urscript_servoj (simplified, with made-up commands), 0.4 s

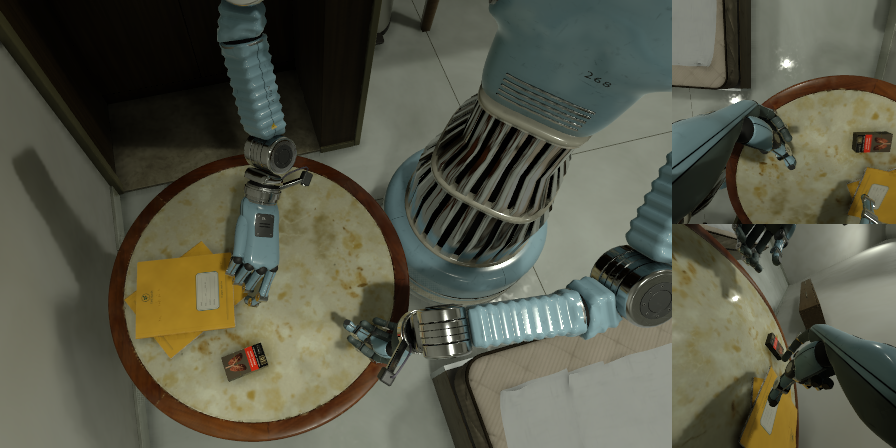R joints 67 78 -109 100 -49 -30 109, 556 -322 578, 28 -36 -89, 79 62 0, 38, tips 16 46 128, 16 132 128, 7 69 82, -9 63 71, -20 61 62. L joints 57 20 -46 76 57 -76 138, 550 -98 592, -3 -93 -36, -1 -36 93, 32, tips 16 -65 127, 25 -113 128, 7 -114 128, -11 -114 122, -27 -117 106. Torso joints 227. Camera 757 -65 1501, -38 -17 -91, -49 87 4
right: servoj([1.1720, 1.3627, -1.8965, 1.7446, -0.8512, -0.5296, 1.9063])
right: rq_move(166)
right: set_thumb([0.016, 0.046, 0.128])
right: set_index([0.016, 0.132, 0.128])
right: set_middle([0.007, 0.069, 0.082])
right: set_ring([-0.009, 0.063, 0.071])
right: set_little([-0.020, 0.061, 0.062])
left: servoj([0.9961, 0.3478, -0.8098, 1.3242, 0.9965, -1.3293, 2.4111])
left: rq_move(179)
left: set_thumb([0.016, -0.065, 0.127])
left: set_index([0.025, -0.113, 0.128])
left: set_middle([0.007, -0.114, 0.128])
left: set_ring([-0.011, -0.114, 0.122])
left: set_little([-0.027, -0.117, 0.106])
set_torso([0.227])

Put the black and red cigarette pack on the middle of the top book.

right: servoj([1.1861, 1.3647, -1.8947, 1.7547, -0.8339, -0.5206, 1.8851])
right: rq_move(168)
right: set_index([0.016, 0.131, 0.127])
right: set_middle([0.007, 0.069, 0.081])
right: set_ring([-0.010, 0.063, 0.071])
left: rq_move(178)
left: set_middle([0.007, -0.114, 0.127])
left: set_little([-0.028, -0.117, 0.106])
